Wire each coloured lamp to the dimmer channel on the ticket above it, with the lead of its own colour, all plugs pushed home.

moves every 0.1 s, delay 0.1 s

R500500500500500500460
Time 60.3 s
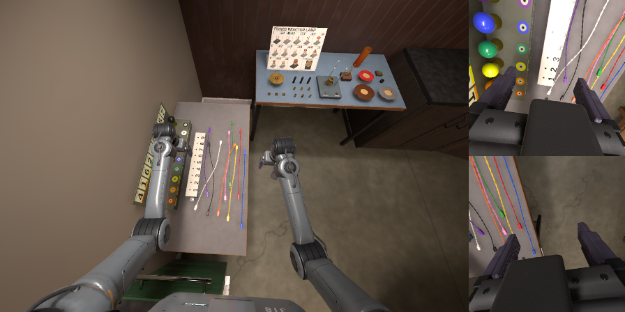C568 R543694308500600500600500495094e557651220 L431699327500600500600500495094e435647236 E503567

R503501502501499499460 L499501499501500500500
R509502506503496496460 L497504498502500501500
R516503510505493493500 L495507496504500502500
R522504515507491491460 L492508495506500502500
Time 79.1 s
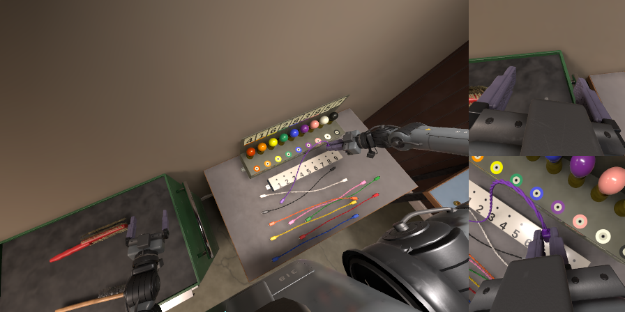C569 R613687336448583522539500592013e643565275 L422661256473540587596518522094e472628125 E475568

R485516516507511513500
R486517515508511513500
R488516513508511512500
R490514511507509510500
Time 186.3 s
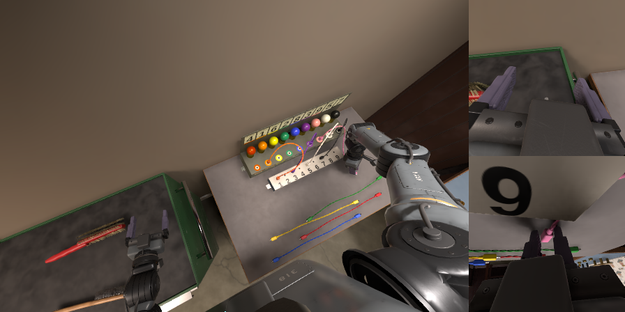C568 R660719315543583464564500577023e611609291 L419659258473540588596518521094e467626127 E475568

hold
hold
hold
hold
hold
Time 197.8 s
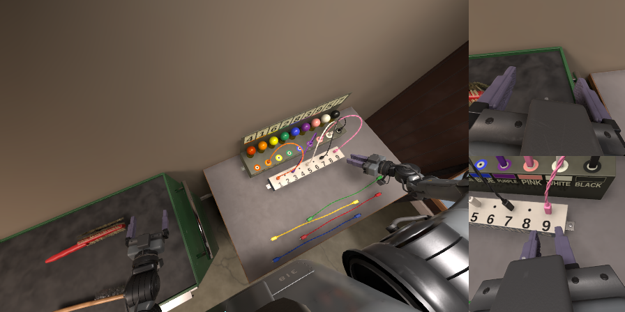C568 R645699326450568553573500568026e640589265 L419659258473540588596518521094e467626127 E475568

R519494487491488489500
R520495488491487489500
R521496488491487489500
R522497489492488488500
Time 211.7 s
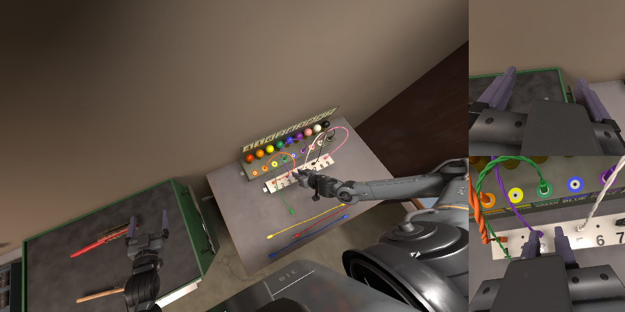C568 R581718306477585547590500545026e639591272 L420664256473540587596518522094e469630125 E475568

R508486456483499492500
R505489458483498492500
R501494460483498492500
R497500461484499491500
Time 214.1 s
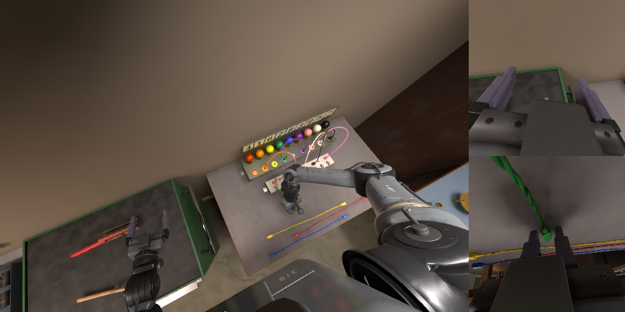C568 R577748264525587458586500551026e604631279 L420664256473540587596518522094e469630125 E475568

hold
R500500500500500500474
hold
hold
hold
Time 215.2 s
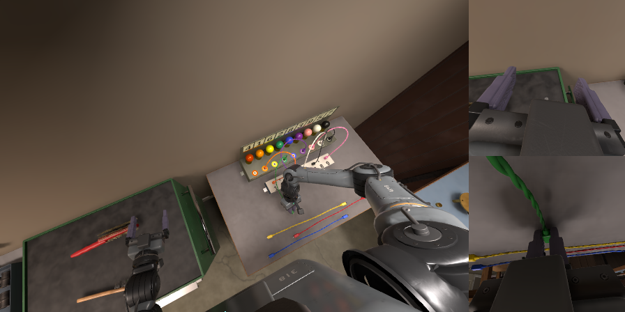C568 R577749264525587458586500551013e604631279 L420664256473540587596518522094e469630125 E475568

R500492500507502504500
R501488501511502506500
R499485502514503508500
R499483503515504509500
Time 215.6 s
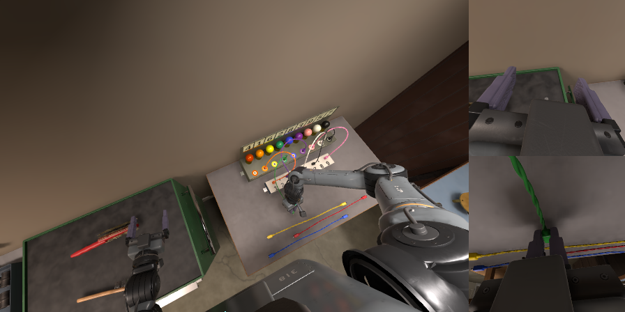C568 R576745264519592467587500549013e612626278 L420664256473540587596518522094e469630125 E475568

R498483505515504509500
R497484508516503508500
R497486510516503508500
R497487511516503508500
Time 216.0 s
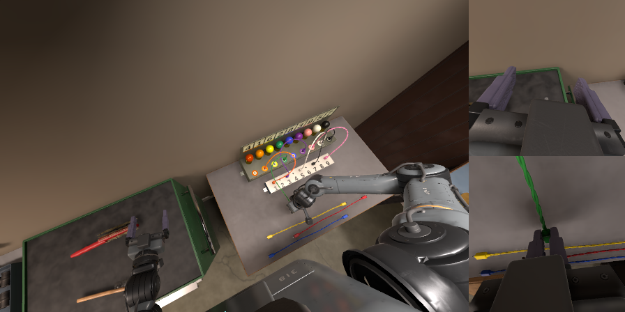C568 R576738266506599489590500544013e626614274 L420664256473540587596518522094e469630125 E475568

R496488513516504507500
R495489515516504507500
R495491516516503507500
R495493518517503507500
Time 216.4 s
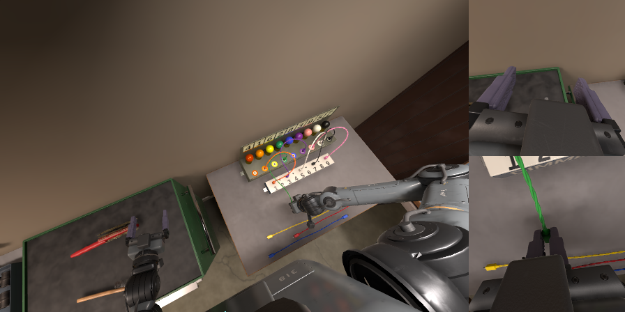C568 R574732272495599513592500539013e633607270 L420664256473540587596518522094e469630125 E475568

R494495520517503507500
R494496522517503506500e497511494
R494498523517504506500e494516494
R492499524517504506500
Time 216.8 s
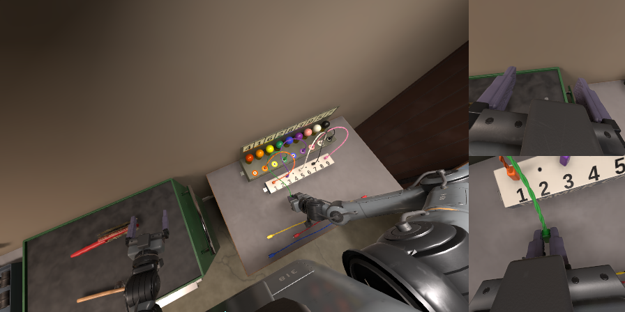C568 R571729282486590540594500533013e633611267 L420664256473540587596518522094e469631125 E475568

R492501523517503505500
R491502525517503505500
R491503526517504505500
R492503526517504505500
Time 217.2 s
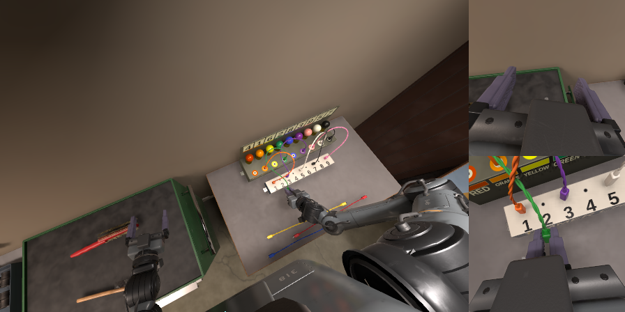C568 R568730291482578560596500529013e629618263 L420664256473540587596518522094e469630125 E475568

R491503525516503504500
R492503522514503503500
R494503518512503503500
R496503513508502502500
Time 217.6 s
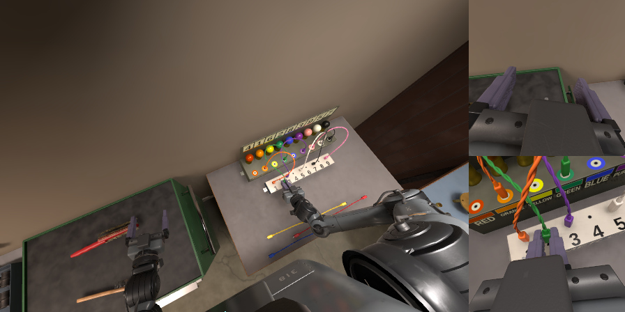C568 R564731302481560577597500524013e621630258 L420664256473540587596518522094e469630125 E475568

R497502509505501501500
hold
R499500501
hold
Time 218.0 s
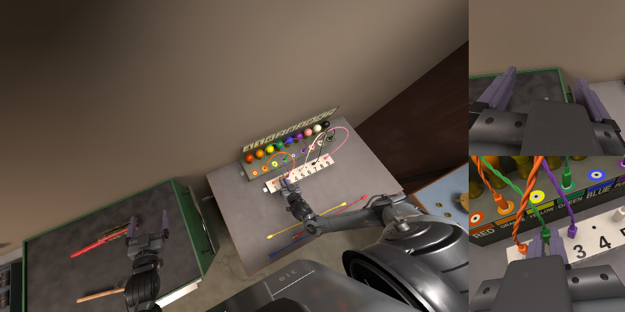C568 R563732306481553583597500522013e617634256 L420664256473540587596518522094e469630125 E475568

hold
hold
hold
R500502499504500501500
R500504499507500501500
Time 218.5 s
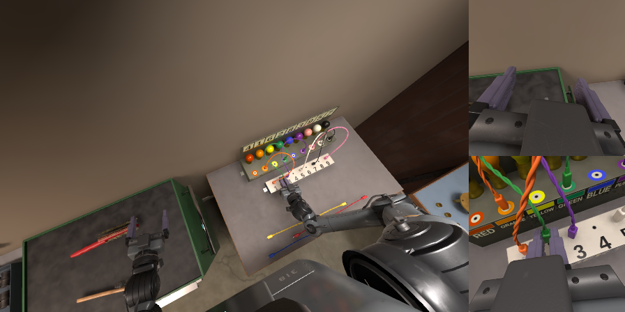C568 R563732306481553583597500522013e617634256 L420664256473540587596518522094e469630125 E475568

R500506498
R500505499
R501505500e496503502
R500506499499500500500e496502502
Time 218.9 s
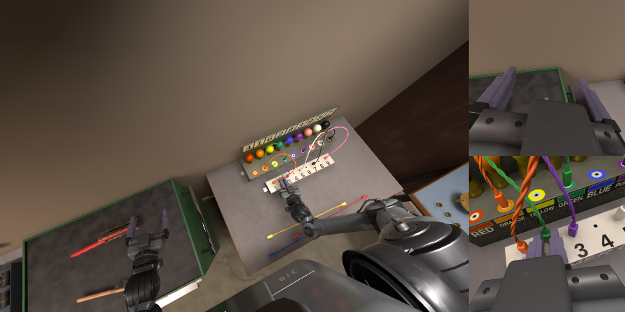C568 R563734306481548586597499522013e613638253 L420664256473540587596518522094e469630125 E475568

R500508497498500500500e497501500
R500512496496500499500
R500513496
R501513495495500498500
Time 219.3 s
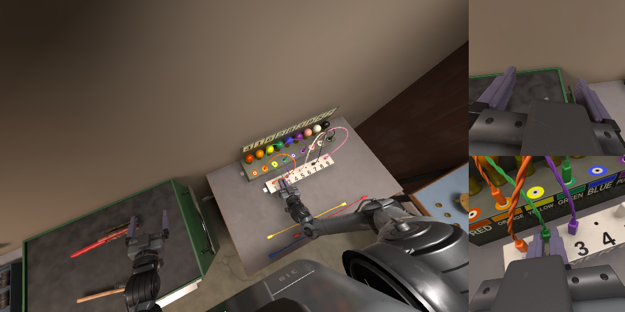C568 R563736306481548586598500522013e611639253 L420664256473540587596518522094e469630125 E475568

R501511495
R501510495
R500506497499500499500
R500502499501500500500
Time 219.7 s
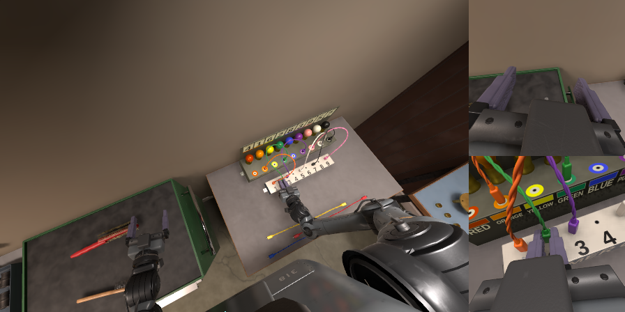C568 R563737306481549585598500522013e611639253 L420665256473540587596518522094e469631125 E475568

R500501500
R500501500500500499500
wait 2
R500500500500500500500
hold
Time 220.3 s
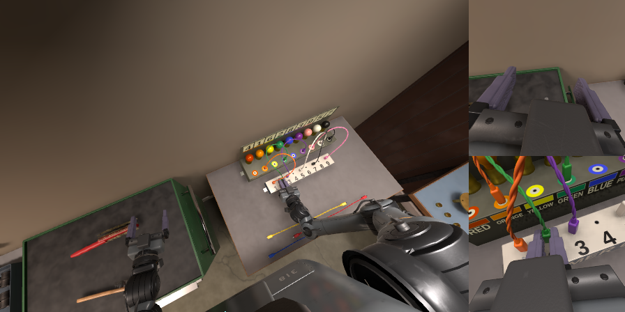C568 R563736306481548586598500522013e611639253 L420664256473540587596518522094e469630125 E475568

hold
hold
R500500500500500500513
hold
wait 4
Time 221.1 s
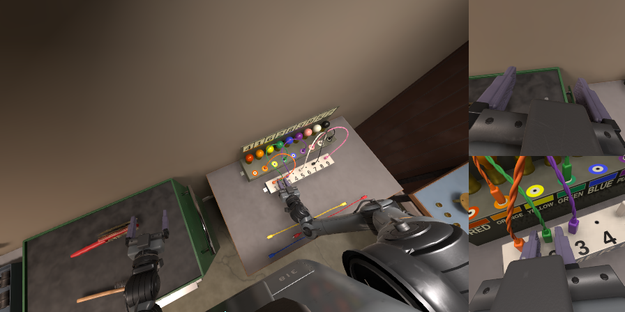C568 R563736306481548586598500522026e611639253 L420664256473540587596518522094e469630125 E475568

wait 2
R501498494497502499500
R503495487493505499500
R504492480490508499500
R503489476487510499500
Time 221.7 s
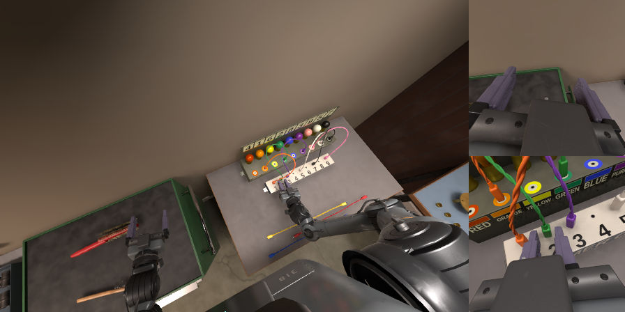C568 R564735302486554583599500517026e613637253 L420664256473540587596518522094e469630125 E475568

R501488473486511499500
R501488473486512499500
R499490472486512500500e507494500
R497491472486511500500
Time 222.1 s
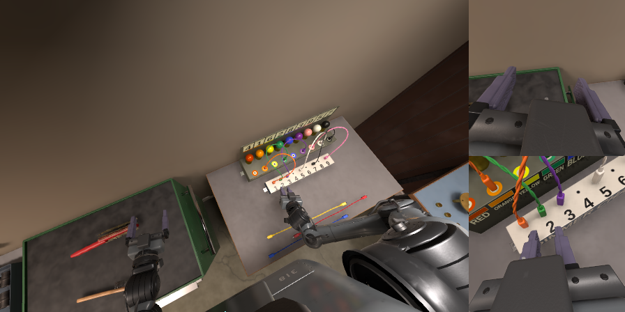C568 R564730290500571571600500499026e620633252 L420664256473540587596518522094e469630125 E475568

R496492473486511501500
R495494472486512502500
R494495473487512502500
R492495473487511503500
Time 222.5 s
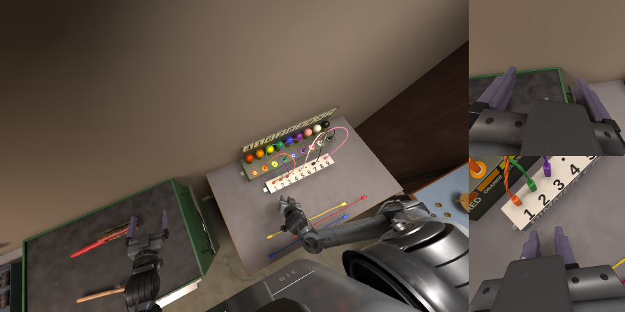C568 R562726277510584553598500481026e622631251 L420664256473540587596518522094e469630125 E475568

R492496473486511504500
R493498474486511504500
R491499475487511505500
R490500475487511506500
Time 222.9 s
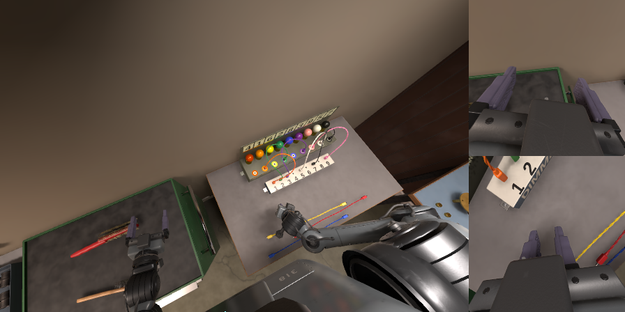C568 R559725265512594532594500465026e625629248 L420664256473540587596518522094e469630125 E475568

R490500475487511506500
R491501475487511507500
R491502477488511508500
R492503478488511508500
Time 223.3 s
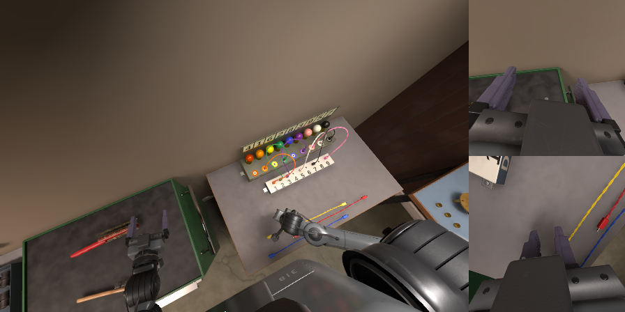C568 R554725254506599511586501449026e627628227 L420664256473540587596518522094e469630125 E475568

R492504480488511508500
R492506480489511508500
R492507481490511509500
R493507482490511509500
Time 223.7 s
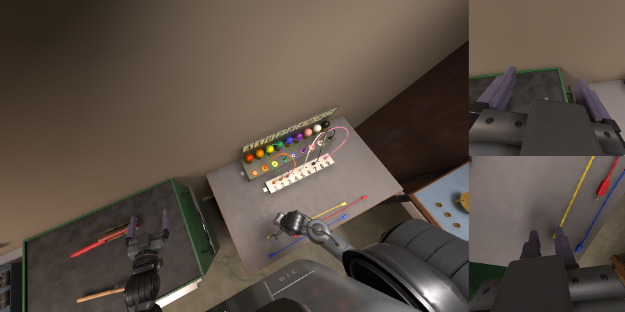C568 R551727245494600494575501434026e612629196 L420664256473540587596518522094e469630125 E475568

R492508483490511510500
R491509484490511511500e464510488
R492510485491511511500
R494511486491511511500
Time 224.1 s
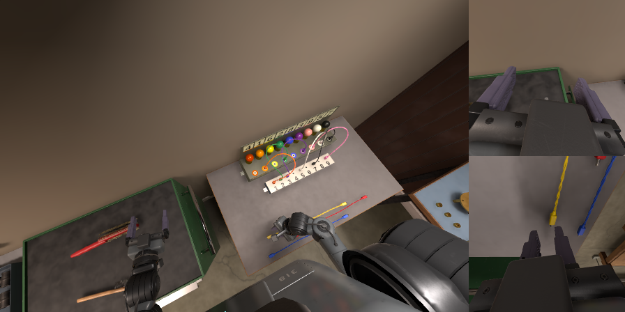C568 R547731238476595482562501422026e593632184 L420664256473540587596518522094e470630125 E475568

R494513488491511512500
R494514491492511512500
R496515493493511512500
R498516495494510512500
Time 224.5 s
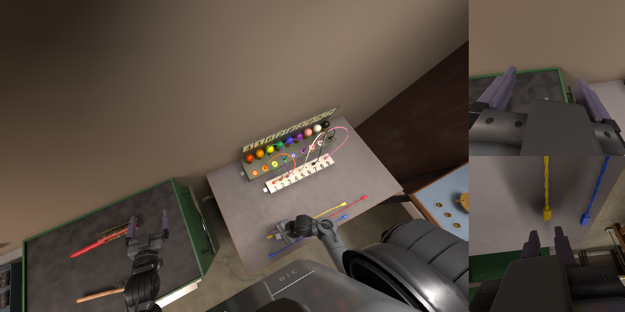C568 R544736233456586476548500412026e588636186 L420664256473540587596518522094e469630125 E475568

R500514498496509510500
R500510500497507507500
hold
R500501501500501501500
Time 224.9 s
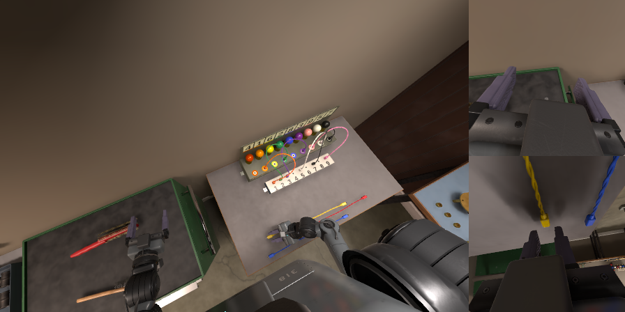C568 R544742231441578477536500407026e587640191 L420664256473540587596518522094e469630125 E475568

hold
hold
R500508499500499499500
R499515498
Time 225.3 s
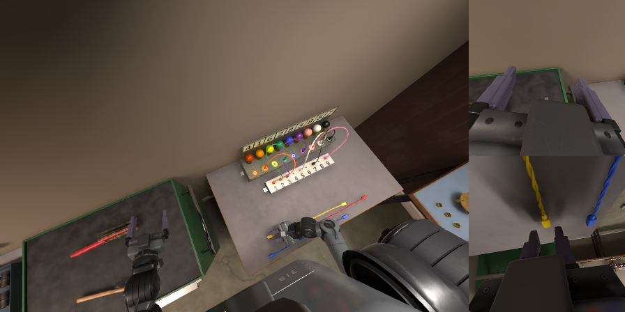C568 R544742232441578478536500407026e587640192 L420664256473540587596518522094e469630125 E475568

R499515499
R500511500
R501506500
hold
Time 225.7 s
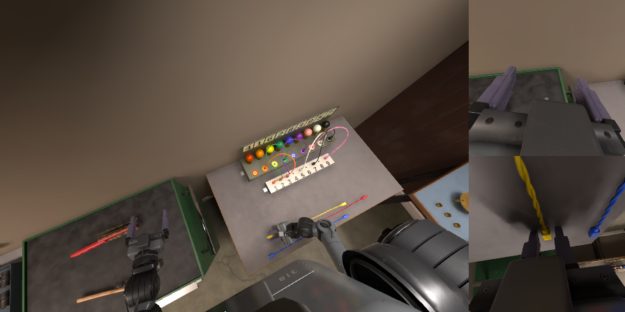C568 R544748231442578477537500407026e587642195 L420664256473540587596518522094e469630125 E475568

hold
R500500499500500500474
hold
hold
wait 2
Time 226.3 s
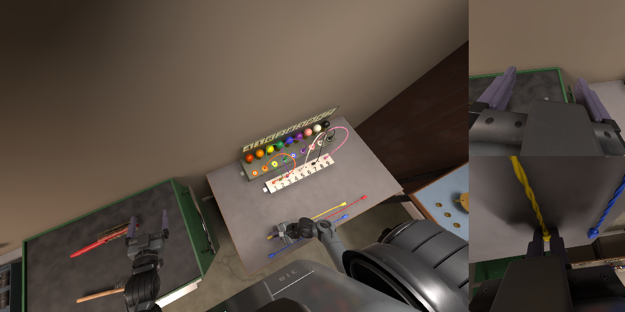C568 R544748231442578477537500407013e587642195 L420664256473540587596518522094e469630125 E475568

hold
hold
hold
R500494501501497497500
R501488501502493494500
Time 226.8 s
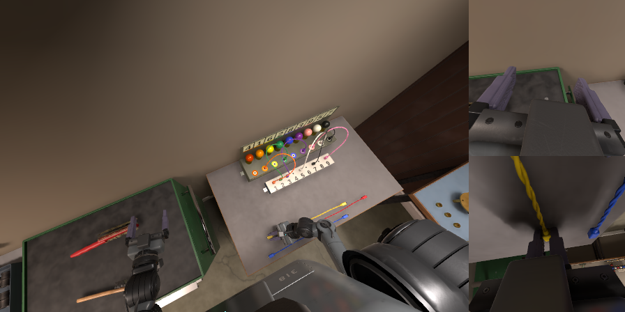C568 R544748231442578477537500407013e587642195 L420664256473540587596518522094e469630125 E475568

R504482503503490492500
R507479506505487491500
R510478509506486490500
R512479512507486490500
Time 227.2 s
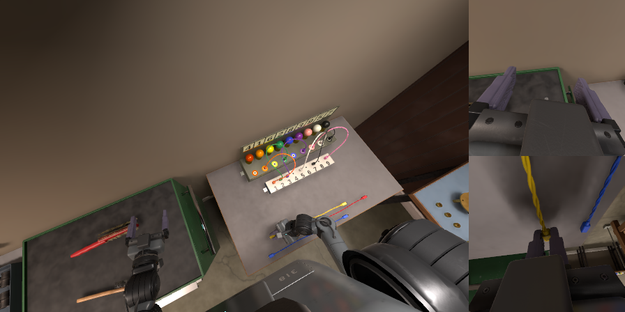C568 R546740233457587474553500415013e589639190 L420664256473540587596518522094e469630125 E475568

R514481514507486490500
R515482516507486490500
R516484518508487491500
R516485519509487492500
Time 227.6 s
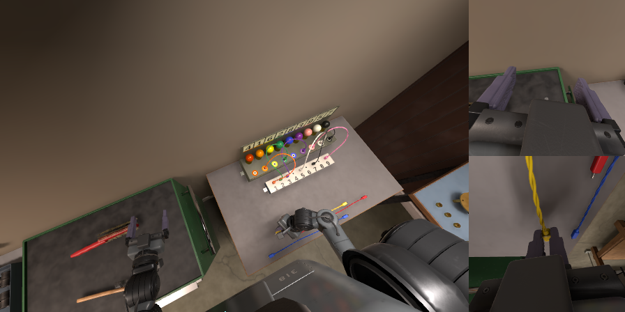C568 R553731240477595477570500428013e594636190 L420664256473540587596518522094e469630125 E475568

R517486521510486492500
R516487522510486492500
R516488524510486493500
R516488525510486494500
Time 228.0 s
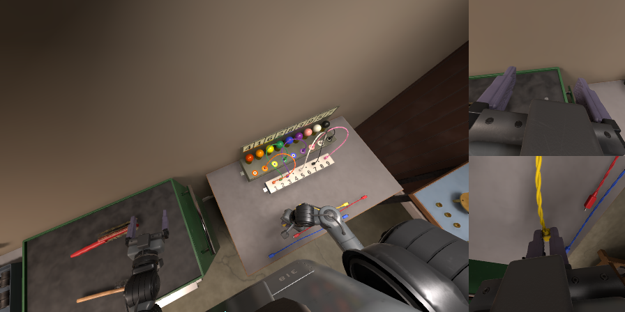C568 R560725249492599488583500445013e603633192 L420664256473540587596518522094e469630125 E475568

R516489526511487494500
R515491527511487495500
R514492529512486495500e544479537
R513492531512486496500e543477543
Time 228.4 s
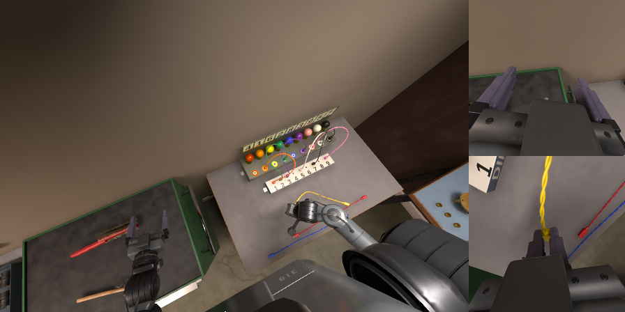C568 R567720261502600504593500463013e618627200 L420664256473540587596518522094e469630125 E475568

R512493532512486497500e535478543
R509495533512486497500
R506496534513487498500
R505497535513487499500
